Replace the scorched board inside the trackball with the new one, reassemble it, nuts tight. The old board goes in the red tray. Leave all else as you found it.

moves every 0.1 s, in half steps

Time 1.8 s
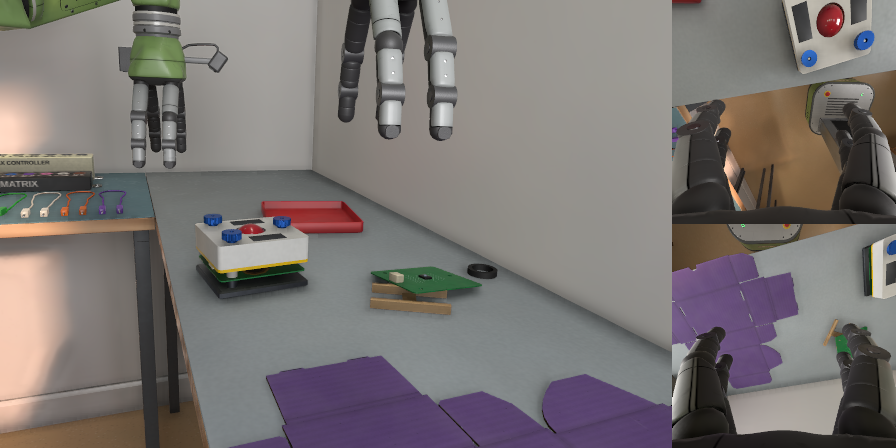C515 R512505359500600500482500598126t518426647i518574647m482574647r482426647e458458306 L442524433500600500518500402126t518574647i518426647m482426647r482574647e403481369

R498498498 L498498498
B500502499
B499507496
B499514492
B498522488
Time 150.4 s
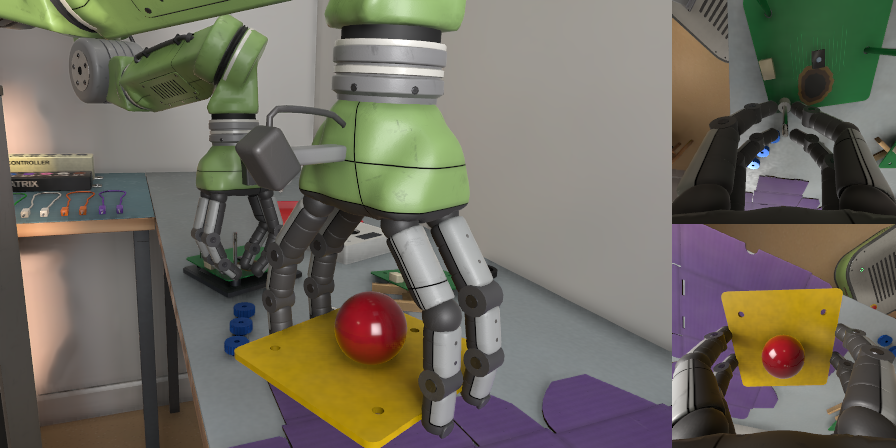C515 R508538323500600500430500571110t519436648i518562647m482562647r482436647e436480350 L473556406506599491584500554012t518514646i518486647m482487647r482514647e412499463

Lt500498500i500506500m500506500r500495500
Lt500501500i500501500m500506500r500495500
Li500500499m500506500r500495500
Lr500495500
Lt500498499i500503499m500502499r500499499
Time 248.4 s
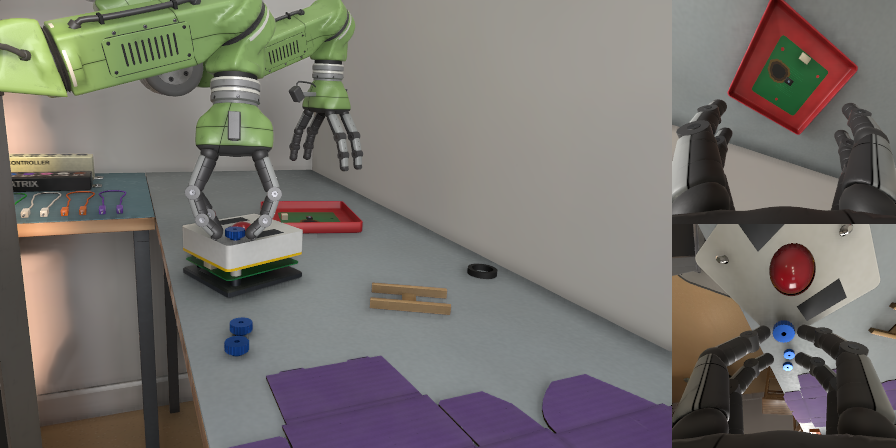C515 R472543406505598480596501526029t519478646i518523646m482521646r482479646e405495378 L497535508500600500430500572126t518573647i518427647m482427647r482573647e432495474

R511500505502380498500m500501500
R509500507502380500500
R507500509500380500500
R506500511500380500500
R502498512500380500500
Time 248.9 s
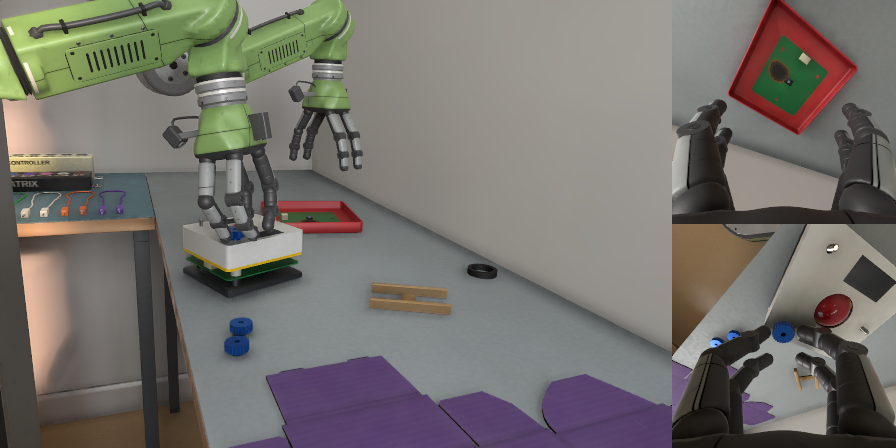C515 R475544409520598496519500598028t519478646i518522646m482522646r482478646e398496373 L497535508500600500430500572126t518573647i518427647m482427647r482573647e432495474

R498498512500380500500
R494500513500380500500
R494498513502378498500
R489500509502378500500
R487498508500380500500
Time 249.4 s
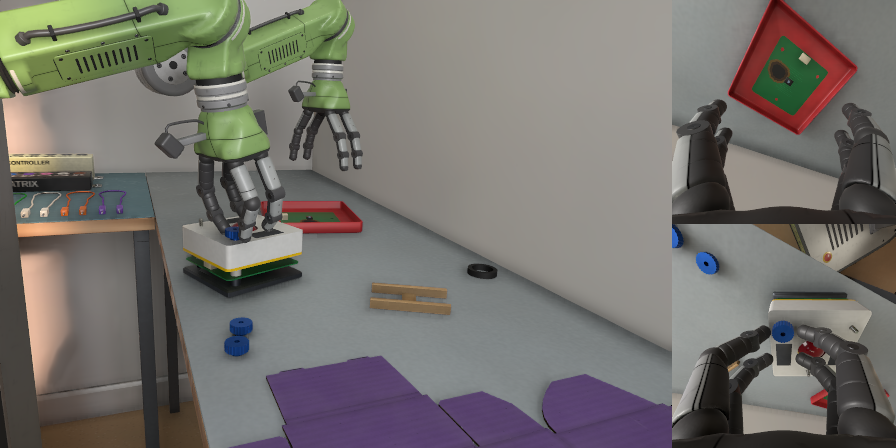C515 R474544413512598516421500561028t519478646i518522646m482522646r482478646e396495371 L497535508500600500430500572126t518573647i518427647m482427647r482573647e432495474

R485500506500380500500t500503500i500496500m500496500r500504500
R484500504500380500500t500504500
R484498500500378500500i500496500m500495500r500504500
R483498496500378500500t500499500i500496500m500495500r500504500
R483498492502378500500i500496500m500495500r500504500
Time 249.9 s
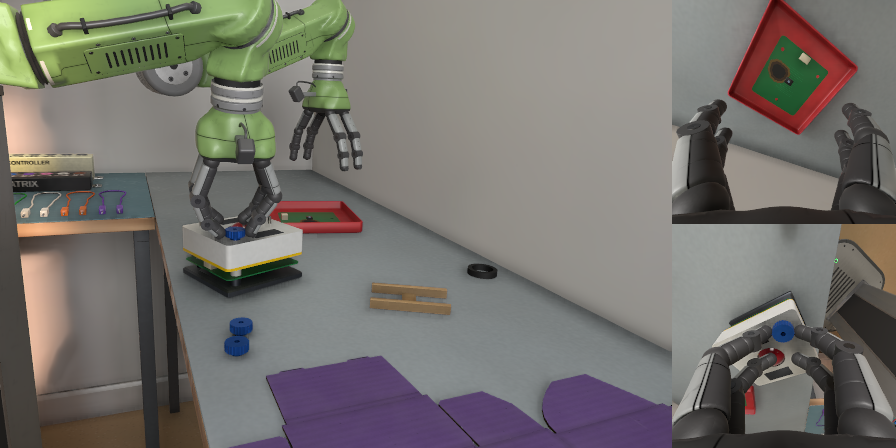C515 R469544414490598518410499456023t519479646i518519647m482516646r482484646e403491373 L497535508500600500430500572126t518573647i518427647m482427647r482573647e432495474

R485498490502380500500i500501500m500495500r500504500
R489498489500380498500i500501500m500495500r500504500
R492500487500378498500m500495500r500504500
R494500485500378500500m500495500r500504500
R498498484500378500500m500495500r500504500
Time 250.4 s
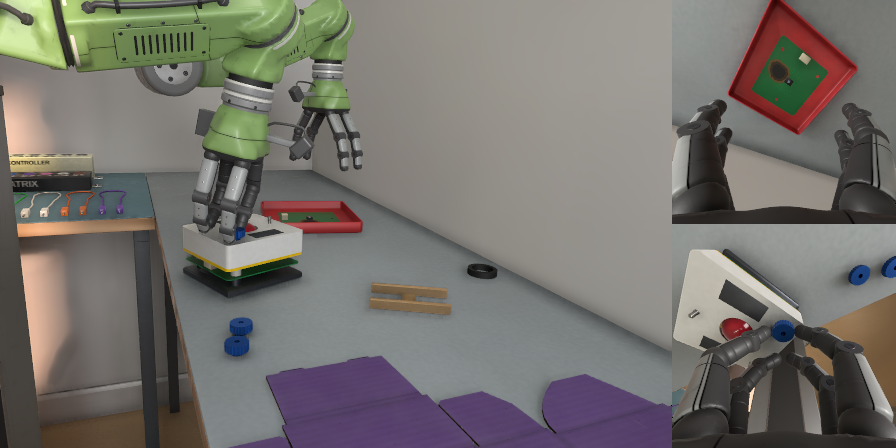C515 R467544410479598500498500400025t519479646i518520647m482508647r482489646e409484377 L497535508500600500430500572126t518573647i518427647m482427647r482573647e432495474

R500498484500378500500m500495500r500504500
R502498486500378500500r500505500
R503500490500416500500r500505500
R498500500500506500500t500503499i500495498m500495498r500504498
R493502509500584500500t500507498i500489496m500489495r500509495
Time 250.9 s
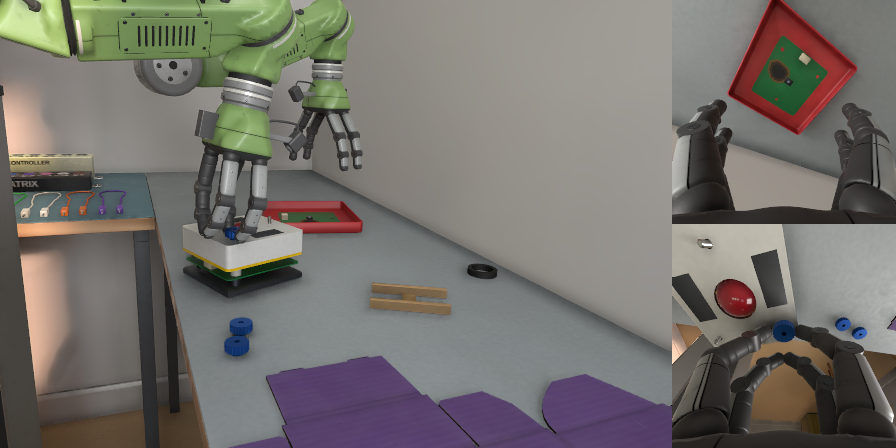C515 R467544408482598490548500412022t519480646i518519646m482506647r482493647e410480379 L497535508500600500430500572126t518573647i518427647m482427647r482573647e432495474

R494502513502616500500t500510497i500484494m500484492r500514492
R496500513502622500500
R498500512500622500500i500484494m500485492
R502500514500622500500t500508497i500485495
R506500513500622500500
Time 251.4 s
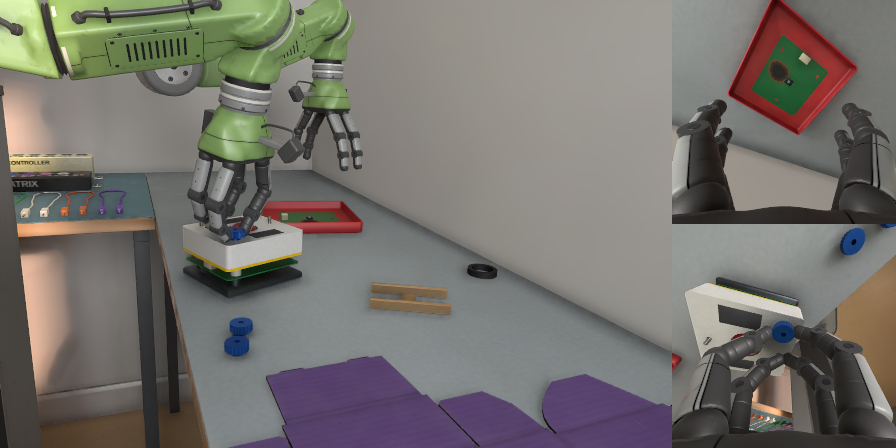C515 R468544412483598512442500418019t519482646i518517646m482504646r482493646e408487376 L497535508500600500430500572126t518573647i518427647m482427647r482573647e432495474

R507500509500620500500
R509500507500620500500
R513500504500622500500
R512500500500620500500
R512500498500622500500
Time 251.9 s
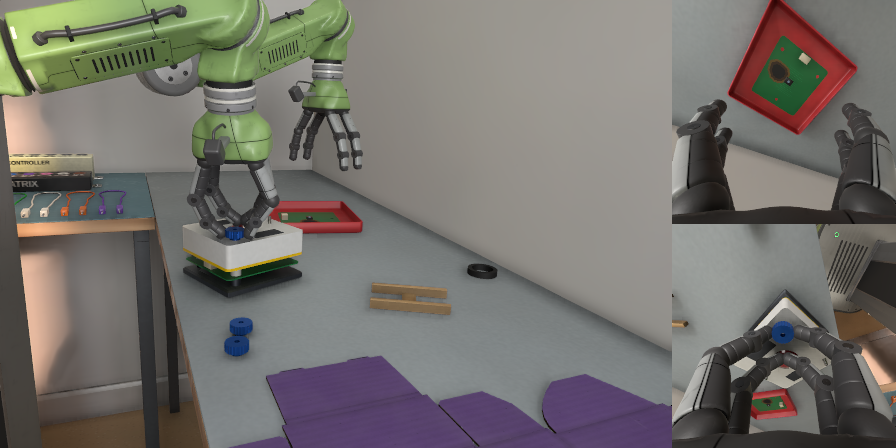C515 R472544414503598520401500514019t519481646i518517646m482504646r482493646e400494372 L497535508500600500430500572126t518573647i518427647m482427647r482573647e432495474

R511500494500622500500
R511500491500622500500
R509500489500620500500
R506500487500620500500
R504500483500622500500
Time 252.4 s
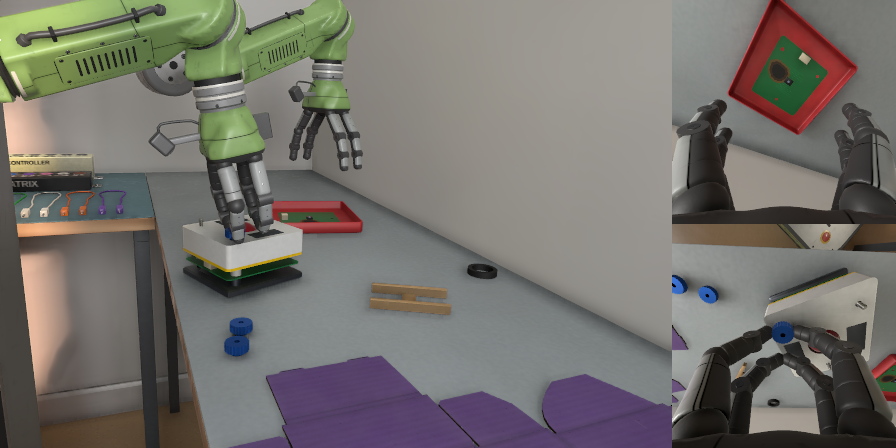C515 R475544411519598506469500595019t519481646i518517646m482504646r482493646e396497372 L497535508500600500430500572126t518573647i518427647m482427647r482573647e432495474

R500500484500622500500
R496500484500622498500
R494500483500622498500
R490500485500622500500
R488500487500620500500
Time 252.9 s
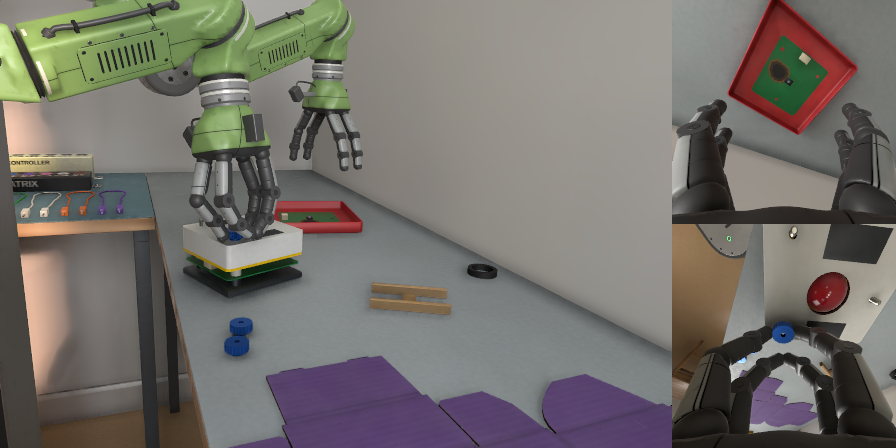C515 R474544407514598485572500570019t519482646i518517646m482504646r482493646e400497375 L497535508500600500430500572126t518573647i518427647m482427647r482573647e432495474

R485498490500620500500
R483498492500620500500t500505498i500491497m500491496r500508496 L498498498
R481498496500620500500t500501500i500498500m500498500r500502500
R486496498500584500500t500499500i500501500m500501500r500499500
R498496498500492500500t500498500m500501500r500499500
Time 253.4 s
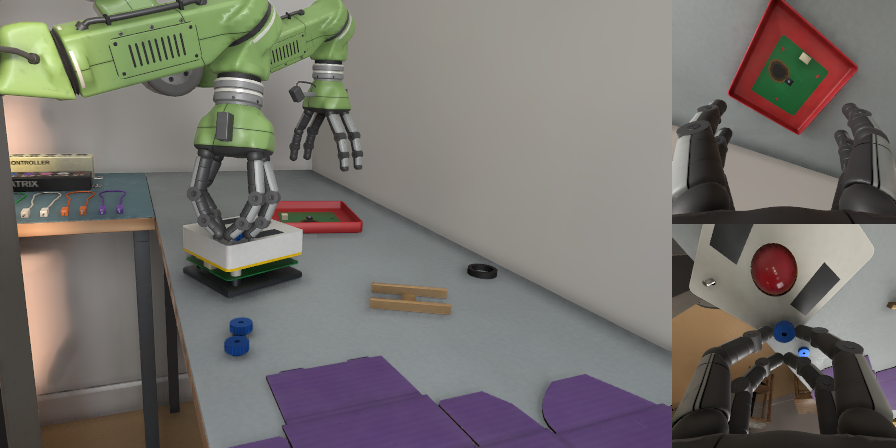C515 R471544406497598479599500488023t519481646i518520647m482506647r482492647e407496379 L497535508500600500430500572126t518573647i518427647m482427647r482573647e432495474

R508498499500414500500t500497500i500501499m500502499r500498499
R512498502500382500500t500497500i500501499m500502499r500498499
R511498505502380500500t500496500i500504500m500508500r500492500
R509500507502380500500i500504500m500513500r500488500
R509500509500380500500t500500501i500502501m500513501r500490501
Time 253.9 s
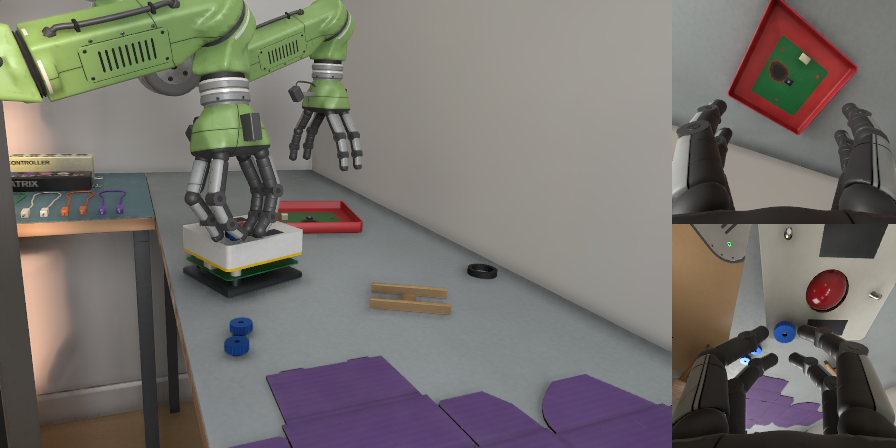C515 R474544407516598488559500580032t519476646i518524646m482515646r482483646e401497375 L497535508500600500430500572126t518573647i518427647m482427647r482573647e432495474

R506498511500380498500t500502500i500499500m500509500
R502498514500380498500t500502500
R498498514500380500500t500501500r500498500
R496500513500380500500r500499500
R493500511502378500500
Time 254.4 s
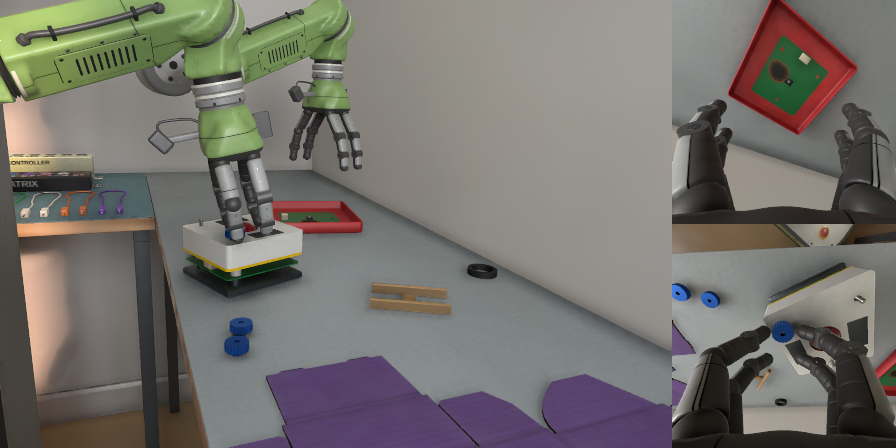C515 R475544412518598509455500589028t519478646i518522646m482522646r482478647e396497372 L497535508500600500430500572126t518573647i518427647m482427647r482573647e432495474

R489500509500380500500
R487498508500380500500
R485498506500378500500
R484498504500380500500
R484498500500380500500
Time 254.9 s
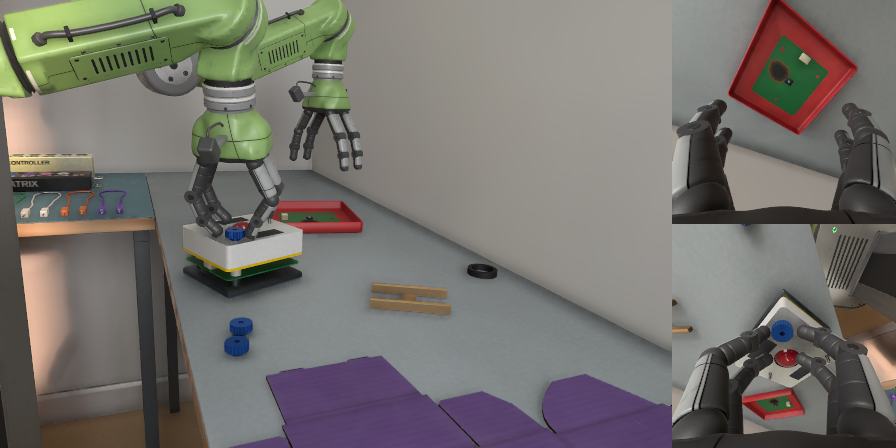C515 R471544414500598520400500500028t519478646i518522646m482522646r482478647e400495372 L497535508500600500430500572126t518573647i518427647m482427647r482573647e432495474

R485498496500380500500
R485500494502378500500t500504500i500496500m500496500r500504500
R485500490502378500500r500505500
R486498488500378500500t500504500i500495500m500496500r500505500
R490498487500378500500t500499500i500495500m500496500r500505500
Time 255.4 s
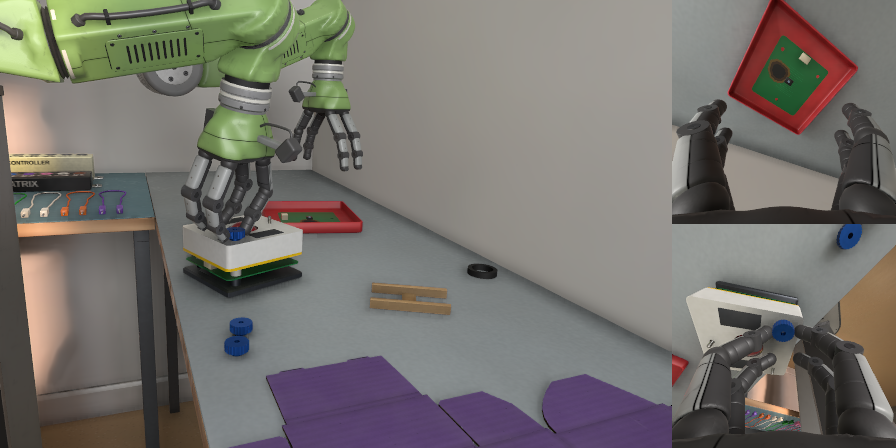C515 R467544412481598509456500410022t519481647i518519647m482518646r482483647e408489376 L497535508500600500430500572126t518573647i518427647m482427647r482573647e432495474

R494498485500380500500i500501500m500496500r500505500
R496498484500380500500i500501500m500496500r500505500
R500500484502378498500m500496500r500505500
R504500485502378500500m500496500r500505500
R505498489500398500500i500499500m500496500r500505500
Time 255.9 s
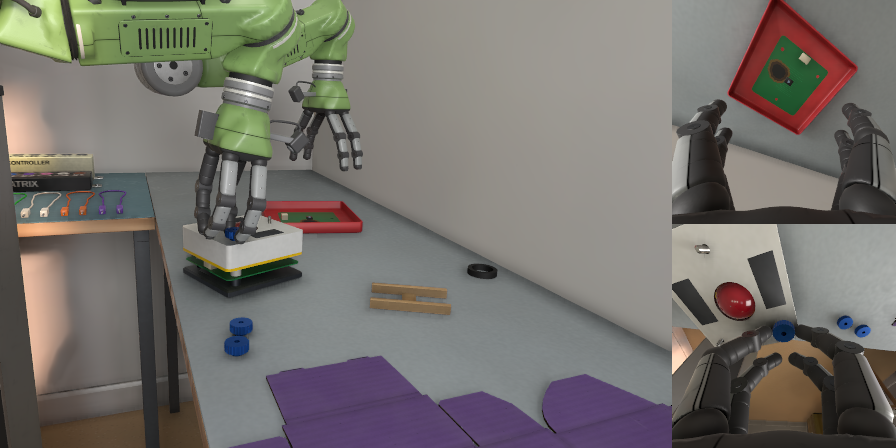C515 R468544407483598488560500420024t519479646i518520647m482512646r482490647e410482379 L497535508500600500430500572126t518573647i518427647m482427647r482573647e432495474

R501498494500444500500m500496500r500505500
R499500496500482500500m500495500r500505500
Rm500495500
Rm500495500
Rt500502499i500495498m500497498r500504498
R494498503500526500500t500506498i500489496m500492495r500510495
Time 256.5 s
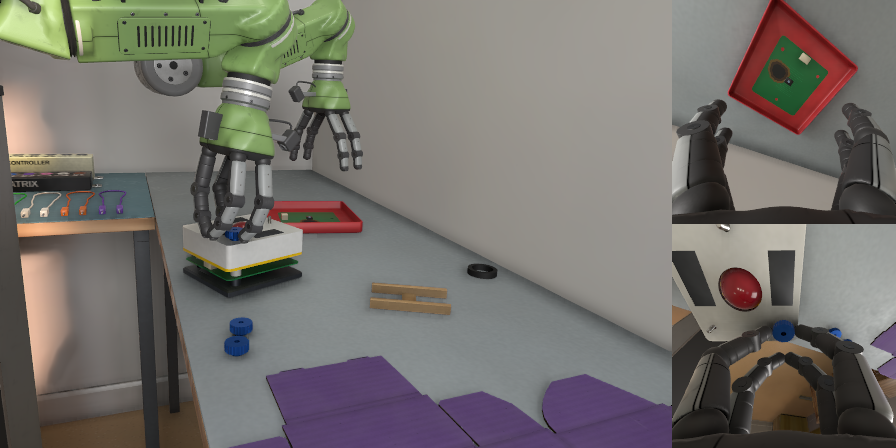C515 R468544407485598485571500430023t519480646i518519647m482507647r482494647e410481379 L497535508500600500430500572126t518573647i518427647m482427647r482573647e432495474

R491500507500574500500t500510497i500484494m500487493r500516492
R491500511500608498500i500484494m500486493r500515492
R494500513500618500500i500484494
R496500513500620500500
R500500512500620500500
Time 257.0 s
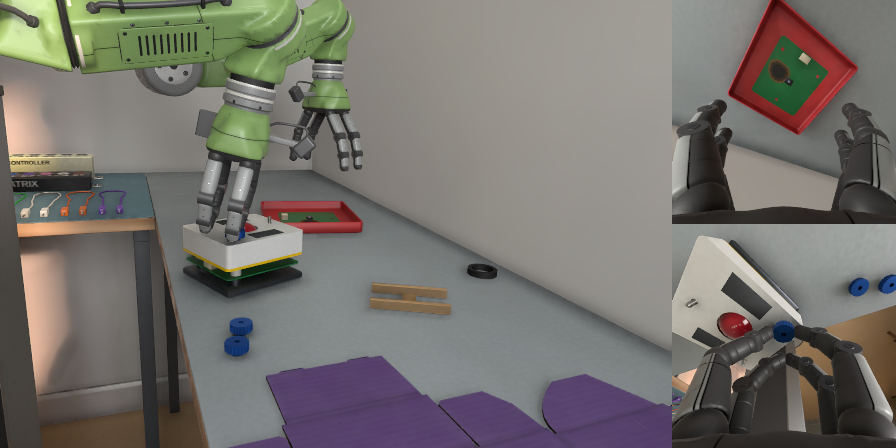C515 R467544410479598502490500401019t518482646i518518646m482507646r482496646e410486377 L497535508500600500430500572126t518573647i518427647m482427647r482573647e432495474

R504500514500622500500t500508497
R506500511500622500500
R507500509500620500500
R511500507500620500500
R513500504500620500500
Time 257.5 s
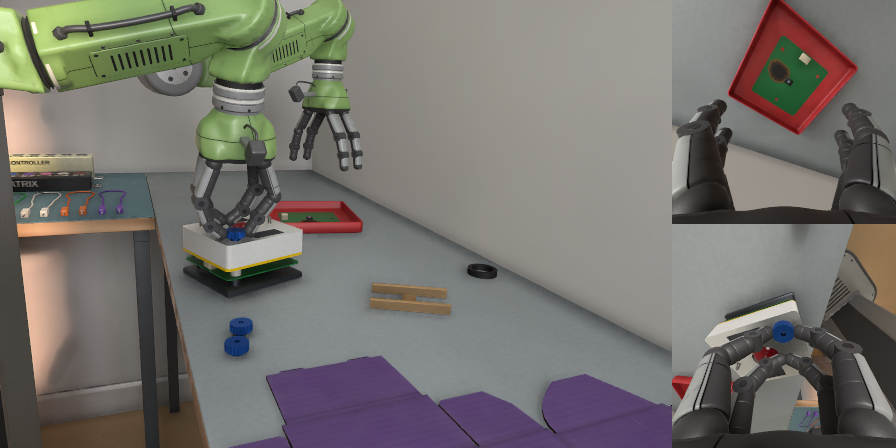C515 R470544414492598519407500465019t518482646i518517646m482507646r482496646e403493373 L497535508500600500430500572126t518573647i518427647m482427647r482573647e432495474

R512500500500622500500
R512500498500622500500
R511500494500622500500
R511500491500622500500
R509500489500622500500
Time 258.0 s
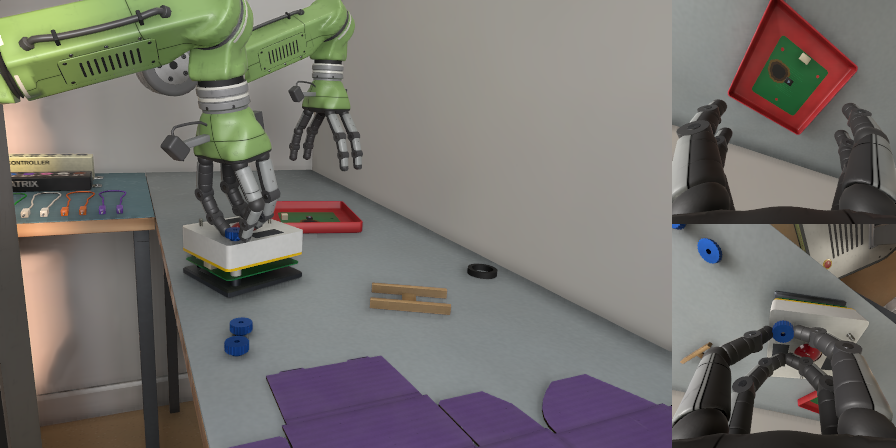C515 R474544413514598515427500568019t518482646i518517646m482507646r482496646e397497371 L497535508500600500430500572126t518573647i518427647m482427647r482573647e432495474

R506500487500620500500
R502500486500620500500
R500500484500620500500
R496500484500622500500
R494500485500622500500
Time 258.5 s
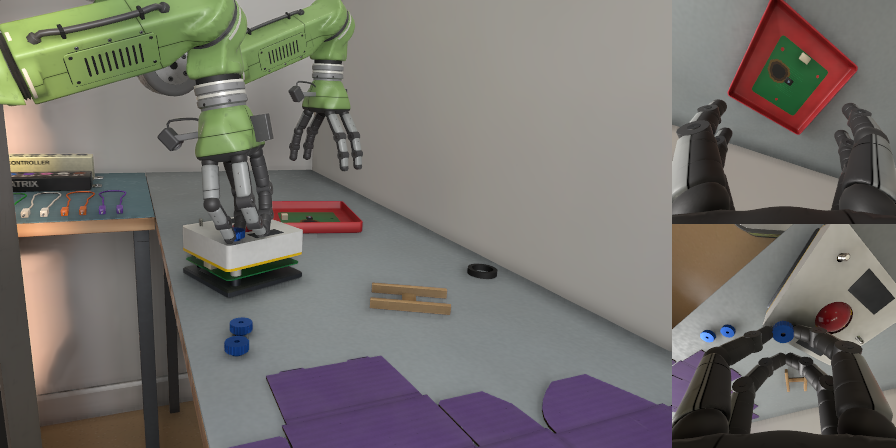C515 R475544409519598494528500596019t518482646i518517646m482507646r482496646e398498374 L497535508500600500430500572126t518573647i518427647m482427647r482573647e432495474

R490500485500620500500
R486500488500622500500
R485500490500622500500
R483498494500620500500t500504499i500493498m500493497r500507497
R481498496500620500500t500501500i500500501m500499500r500501500
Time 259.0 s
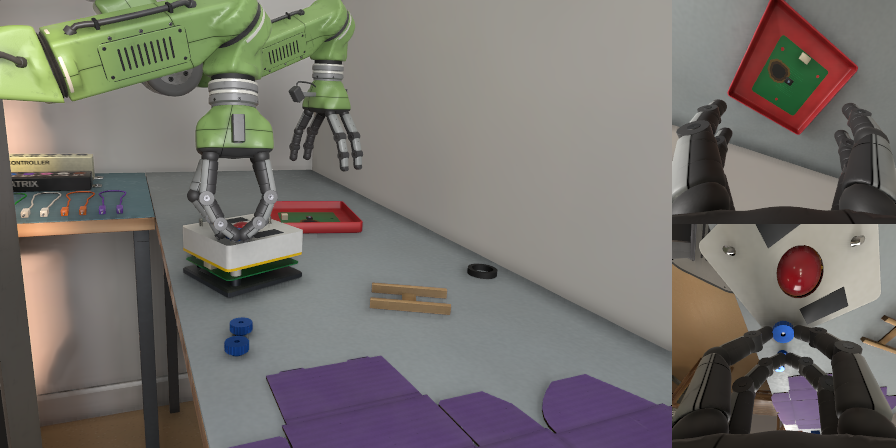C515 R472544406503598480599500517019t518482646i518517646m482507646r482496646e405497378 L497535508500600500430500572126t518573647i518427647m482427647r482573647e432495474

R490498497500566500500t500499500i500501500m500501500r500499500
R502498498500474500500t500498500i500501500m500501500r500499500
R508498501500404500500t500498499i500502499m500502499r500498499
R510498503500380498500t500497500i500502500m500503500r500498500
R511498505500378498500t500496500i500505500m500509500r500491500
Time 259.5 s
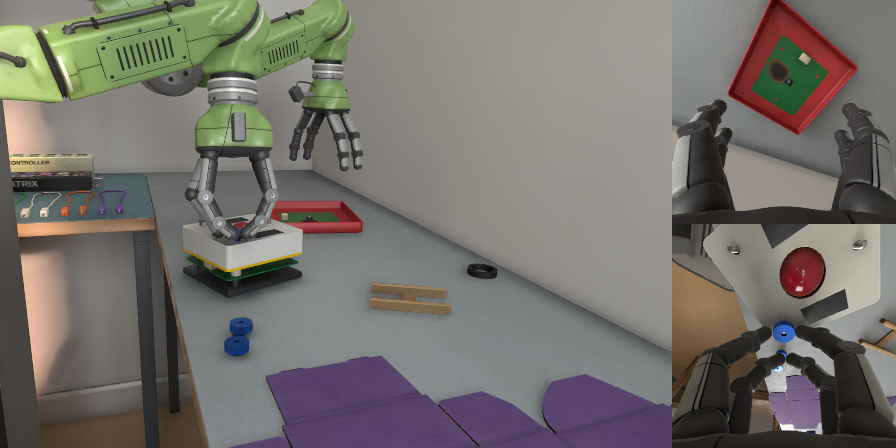C515 R473544406508598481591500542026t518479646i518521646m482510646r482493646e403497377 L497535508500600500430500572126t518573647i518427647m482427647r482573647e432495474

R511498509500380500500t500497501i500504500m500511501r500486500
R507500511500380500500t500500501m500509500r500487500
R506500513500380500500t500502500i500499500
R502498512500380500500t500502500i500498500m500503500
R498498512502380500500
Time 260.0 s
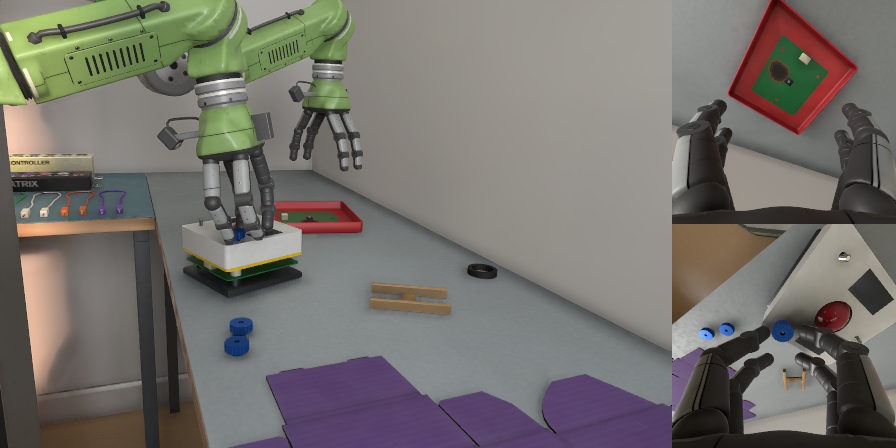C515 R475544410520598499504500600029t518478646i518523646m482521646r482479646e397498373 L497535508500600500430500572126t518573647i518427647m482427647r482573647e432495474

R494500513502380500500
R491498511500380498500
R489500509500380498500
R487498508500380500500
R485500506500380500500t500505500i500496500m500496500r500505500
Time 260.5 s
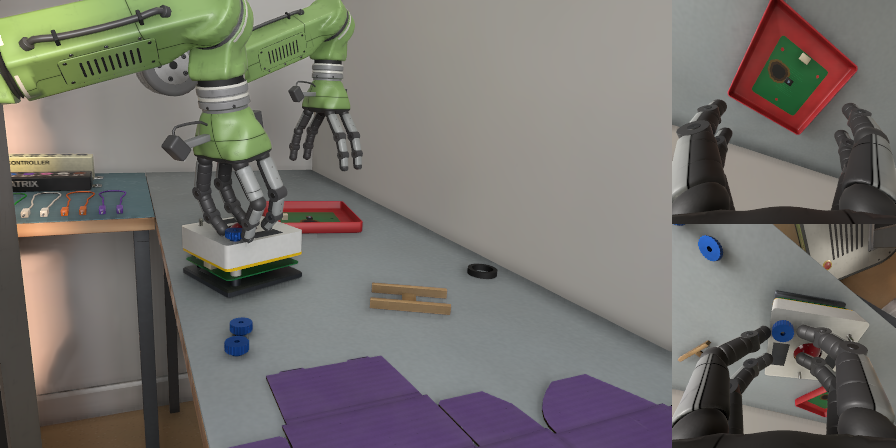C515 R473544414510598518412500548028t518478646i518522646m482522646r482478646e398497372 L497535508500600500430500572126t518573647i518427647m482427647r482573647e432495474

R484498502500380500500
R484498498500378500500t500505500i500496500m500495500r500505500
R483498496500378500500t500499500i500496500m500495500r500505500
R483500494500378500500i500501500m500495500r500505500
R487498492500380500500i500501500m500495500r500505500
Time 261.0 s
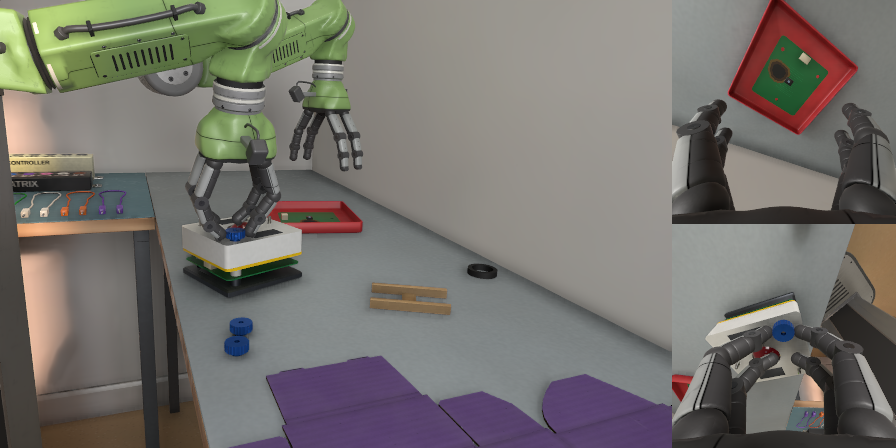C515 R469544413488598517418500443023t518480647i518519647m482515646r482486647e405492374 L497535508500600500430500572126t518573647i518427647m482427647r482573647e432495474

R488498487500378500500m500495500r500505500
R492500485502378500500m500495500r500505500
R494500485502380500500m500495500r500505500
R498498484500380500500m500495500r500505500
R500498484500378500500m500495500r500505500
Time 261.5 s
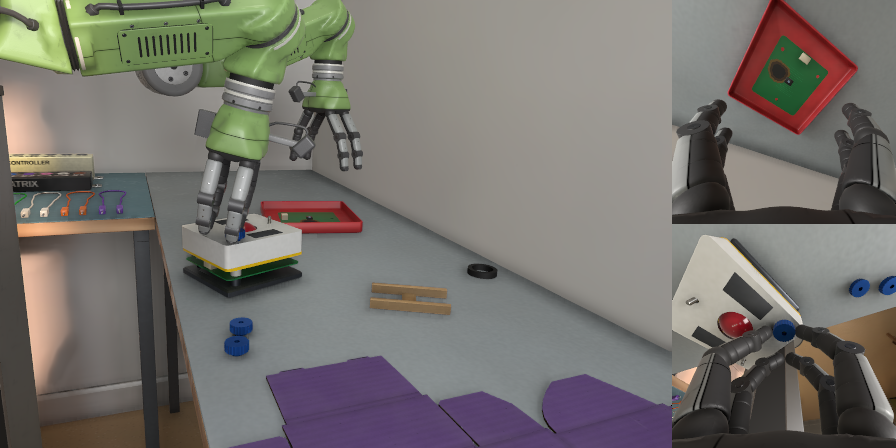C515 R467544409479598497514500401024t518480647i518520647m482508647r482493647e410485378 L497535508500600500430500572126t518573647i518427647m482427647r482573647e432495474

R504498485500378500500t500503499i500496499m500497499r500503499
R501500492500432500500t500508498i500490497m500492496r500509496
R496502502500526500500t500511497i500484495m500486493r500514493
R493502509500594498500t500510497i500483494m500486493r500514493
R496500513500618498500t500510497i500483494m500486493r500514493
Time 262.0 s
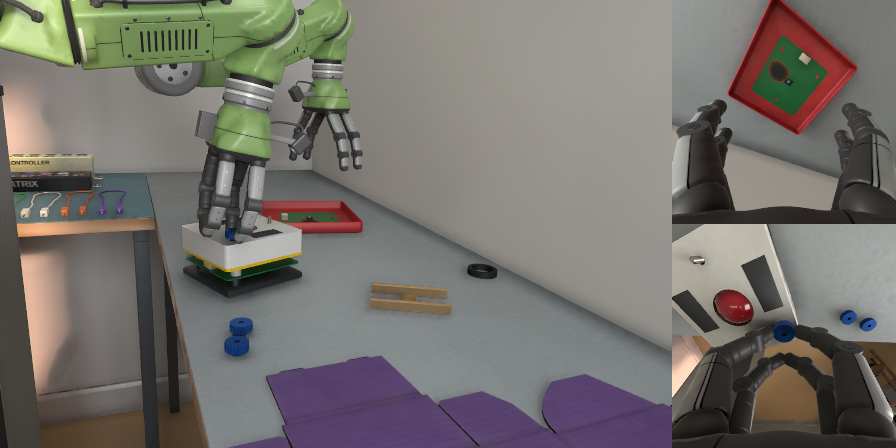C515 R467544409481598493533500406019t518483646i518518646m482506646r482495646e410484379 L497535508500600500430500572126t518573647i518427647m482427647r482573647e432495474

R498500512502622500500t500510496
R500500514502622500500
R502500512500620500500
R506500511500620500500
R509500509500622500500
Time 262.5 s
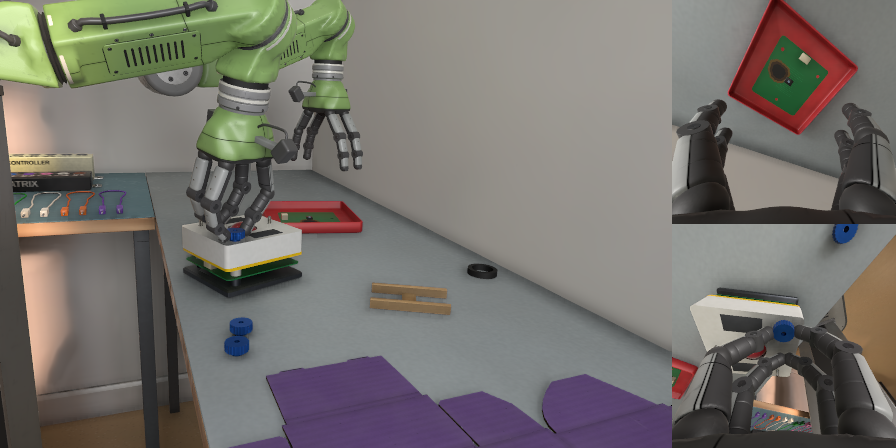C515 R468544413485598514431500428019t518483646i518518646m482506646r482495646e406492375 L497535508500600500430500572126t518573647i518427647m482427647r482573647e432495474

R511500507500622500500
R511500505500620500500
R512500500502620500500
R512500496502622500500
R511500494500622500500
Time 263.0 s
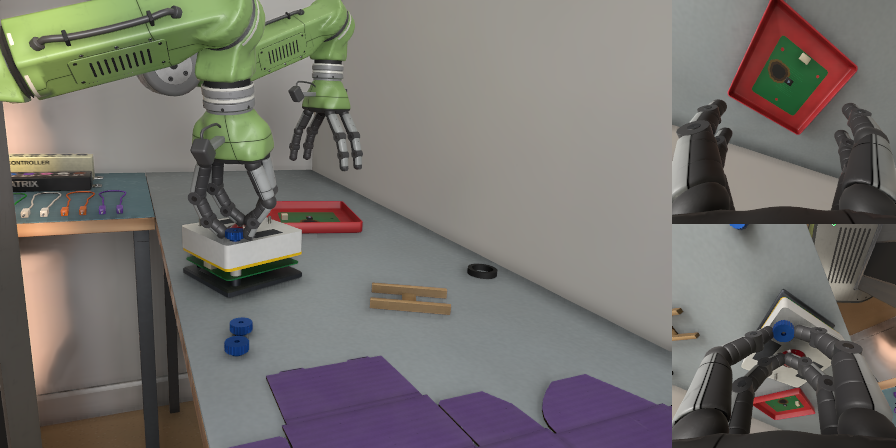C515 R473544414506598520404500530019t518482646i518518646m482506646r482495646e399497372 L497535508500600500430500572126t518573647i518427647m482427647r482573647e432495474

R509500491500622500500
R509500489500622500500
R506500487500622500500
R502500486500620500500
R500500484502620500500t501511496i499486495
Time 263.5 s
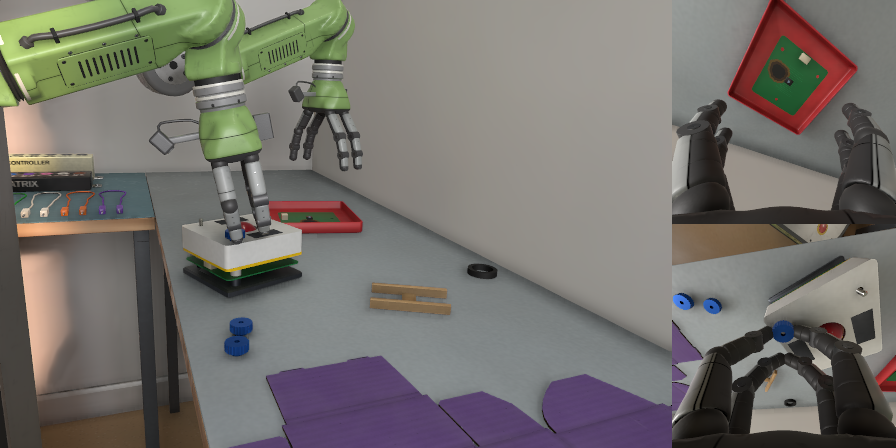C515 R475544411520598503484501599019t518482646i518517646m482506646r482495646e397498372 L497535508500600500430500572126t518573647i518427647m482427647r482573647e432495474

R496500484502622500500
R492500485500622500500
R490500487498622500500
R488500487500622500500
R487500490500622498500
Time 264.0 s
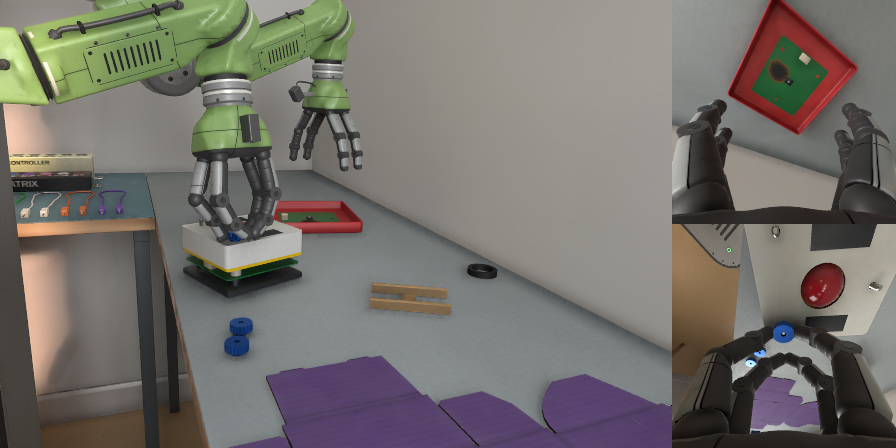C515 R474544407512598483582500558019t518482646i518517646m482506646r482495646e402498376 L497535508500600500430500572126t518573647i518427647m482427647r482573647e432495474

R485500494500620500500
R484500498500620500500
R486500500500594500500
R492498499500548500500
hold
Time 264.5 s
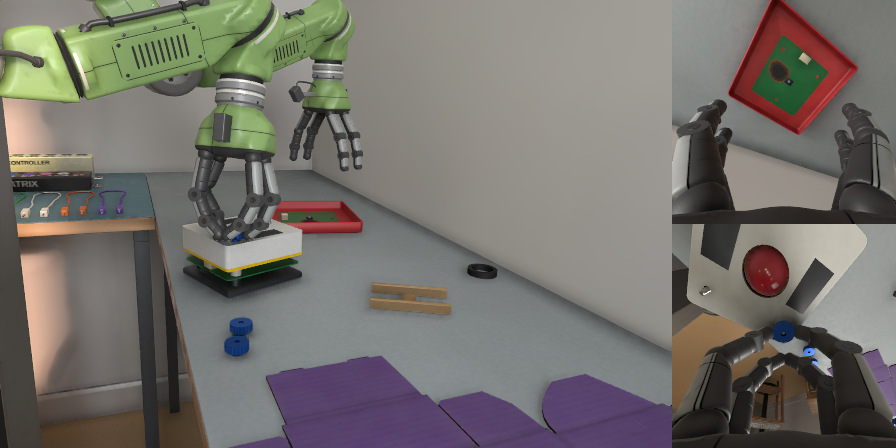C515 R470544406495598480597500475019t518482646i518518646m482506646r482495646e408496379 L497535508500600500430500572126t518573647i518427647m482427647r482573647e432495474

hold
Rt501508497i499489496m500489495r500511495
Rt500503499i500496499m500496498r500504498
Rt500499500i500501500m500501500r500499500
Rt500499500i500501500m500501500r500499500
Rt500498500i500501500m500502500r500498500
Rt500498500i500502500m500502500r500498500
Rt500495500i500506500m500507500r500493500
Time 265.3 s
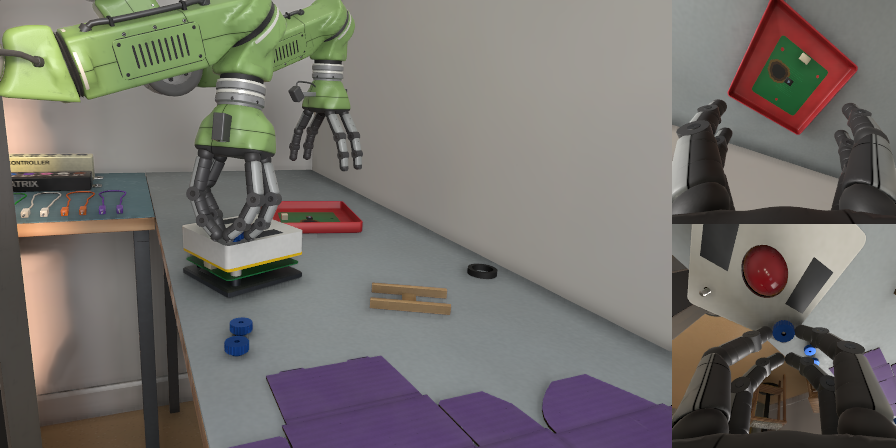C515 R470544406495598480597500475024t518480647i518520647m482509646r482492647e408496379 L497535508500600500430500572126t518573647i518427647m482427647r482573647e432495474

Rt500494500i500509500m500515500r500485500
Rt500496500i500507500r500485500
Rt501500500i500502500r500490500
Ri500498500
Ri500496500
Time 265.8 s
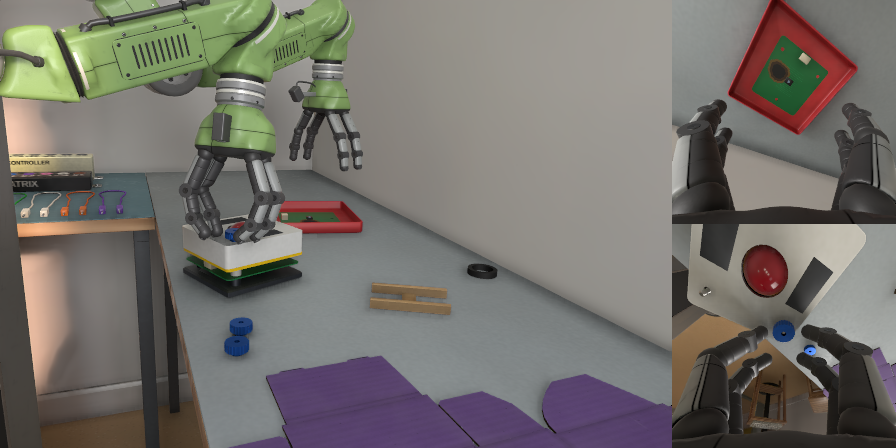C515 R470544406495598480597500475036t519475647i518527647m482523646r482477647e408496379 L497535508500600500430500572126t518573647i518427647m482427647r482573647e432495474

Rt500501500
hold
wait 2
R498496498
R498478498500496500500
R501462496500486500500
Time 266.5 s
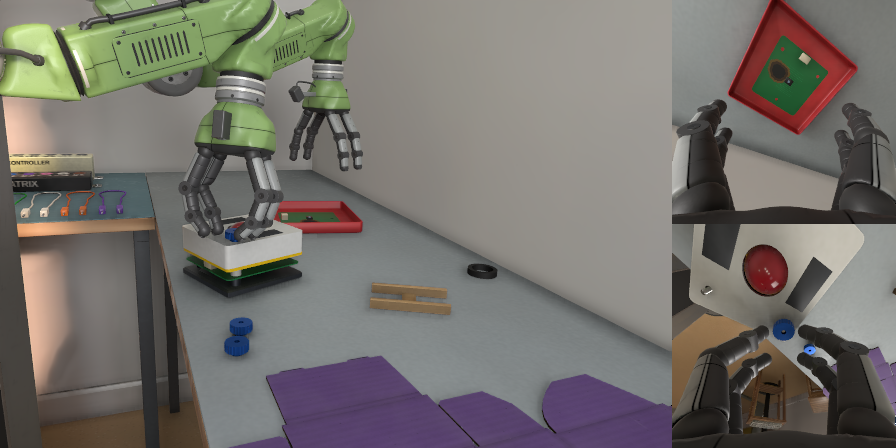C515 R470542406495598480597500476032t519476647i518524647m482524646r482476647e408496379 L497535508500600500430500572126t518573647i518427647m482427647r482573647e432495474

R508464485500450500500
R513476472500412500500
R516484470500394500500
R518490471500392500500e471502478
R517496474500392500500e469502478
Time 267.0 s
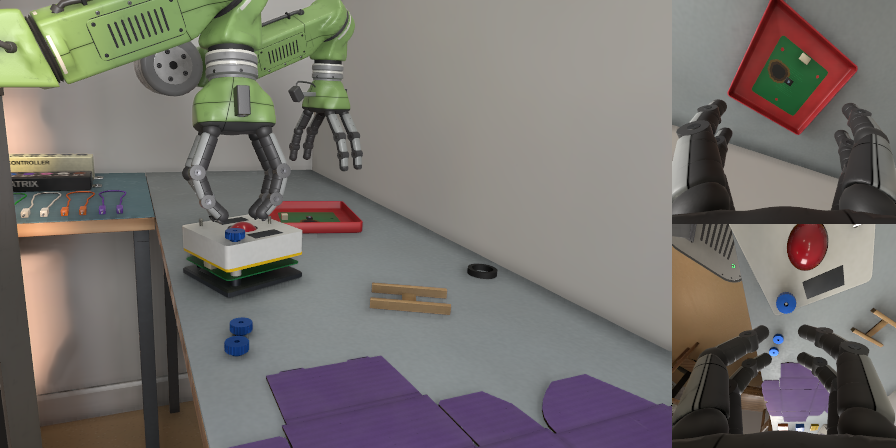C515 R475536400509598482588500548032t519476647i518524647m482524646r482476647e403495376 L497535508500600500430500572126t518573647i518427647m482427647r482573647e432495474

R515498478500392498500e469502478
R514500480500392498500e471502480
R512500480500392500500
R508500481500392500500
R506498481500392498500
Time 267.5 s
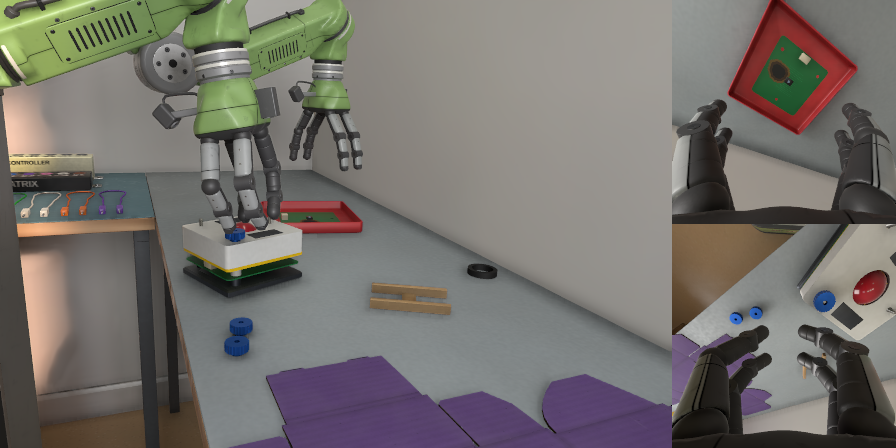C515 R479536395520598499507500600032t519476647i518524647m482524646r482476647e396495370 L497535508500600500430500571126t518573647i518427647m482427647r482573647e432494474

R504498481500392498500
R500500482500392500500
R497504480500390500500
R497508476500390500500
R495514474500390498500
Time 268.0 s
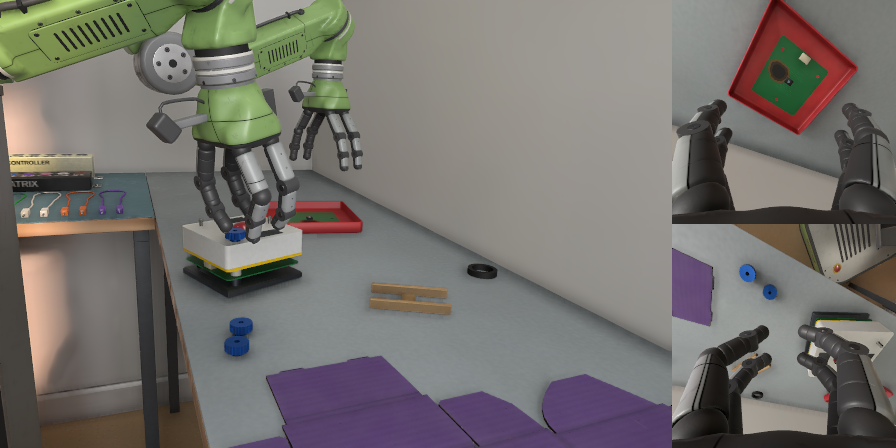C515 R479537391512598517420499560032t519476647i518524647m482524646r482476647e397494369 L497535508500600500430500572126t518573647i518427647m482427647r482573647e432494474

R493526475500394498500
R493550477500410500500
R493568481500432500500
R494568489500462498500
R496554497
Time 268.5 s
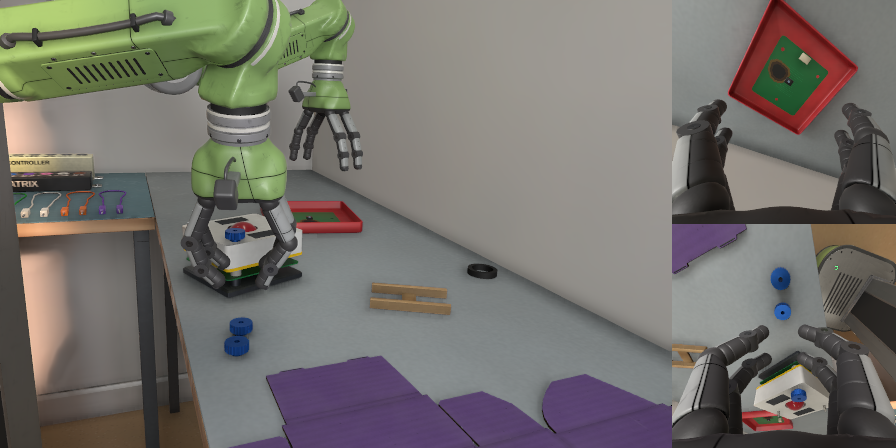C515 R478551386498598521400499493032t519476647i518524647m482524646r482476647e402493368 L497535508500600500430500572126t518573647i518427647m482427647r482573647e431494474

R498528498
R498510500
hold
hold
R498512498
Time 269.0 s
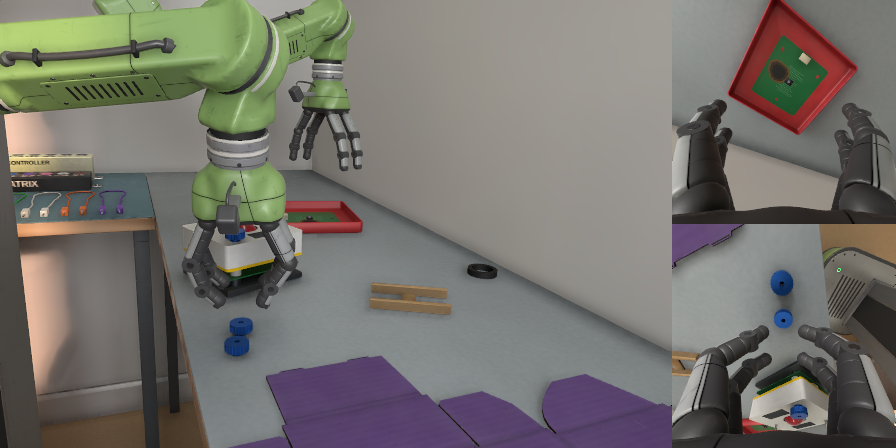C515 R478555386499598521400500493032t519476647i518524647m482524646r482476647e401494368 L497535508500600500430500572126t518573647i518427647m482427647r482573647e431494474

R498524500
R498528500
R500522500t500503500i500497500m500498500r500503500
R498518498500500500500t500505500i500495500m500495500r500505500
R498514498t500505500r500505500
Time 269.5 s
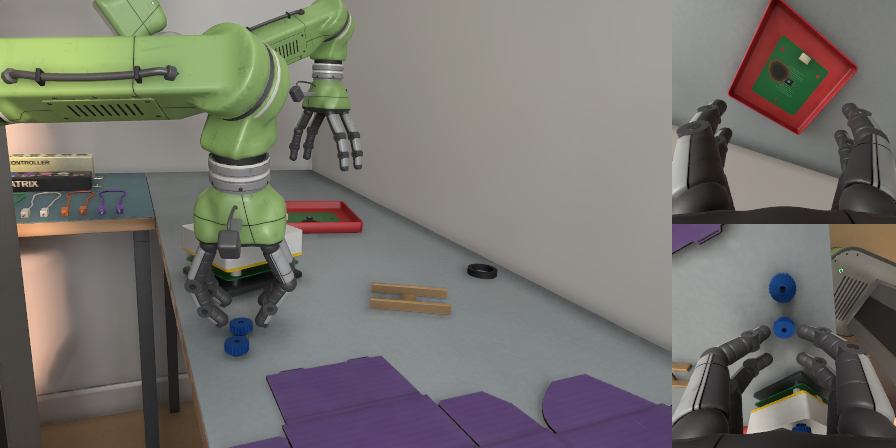C515 R478561386498598521400500493026t519479647i518522647m482522646r482479647e402495368 L497535508500600500430500572126t518573647i518427647m482427647r482573647e431494474

R498506498t500505500i500495500m500495500r500505500
Rt500505500i500495500m500495500r500505500
Rt499500500i500500499r500505500
R498500500t500500499i500500499m500495500r500505500
Rm500495500r500505500
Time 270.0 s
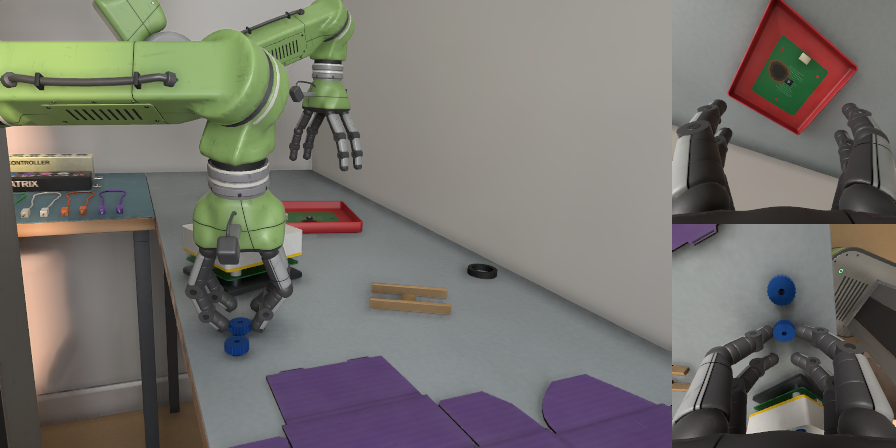C515 R478562386498598521400500493022t518481647i518520646m482515646r482486647e402495368 L497535508500600500430500572126t518573647i518427647m482427647r482573647e431494474

Rm500495500r500505500
Ri500501500m500495500r500505500
Rm500495500r500505500
Rm500495500r500505500
Rm500495500r500504500
